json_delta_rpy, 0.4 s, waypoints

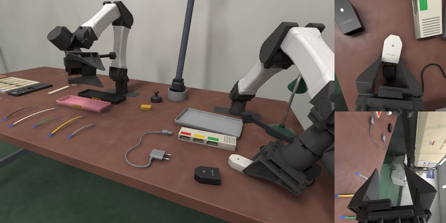R 360 -170 969, 48 79 -37, 15 34 93, 67. L 437 343 814, -13 -39 -91, -95 32 0, 39. Camera 869 266 1135, -85 -31 -42, -36 93 4

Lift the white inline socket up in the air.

{"right": {"position": {"x": 9.7, "y": 25.1, "z": -3.6}, "rotation": {"roll": -3.3, "pitch": -7.0, "yaw": 7.2}}, "left": {"position": {"x": -0.9, "y": -5.5, "z": 0.2}, "rotation": {"roll": 0.2, "pitch": -0.1, "yaw": 0.1}, "grip": 0.39}}
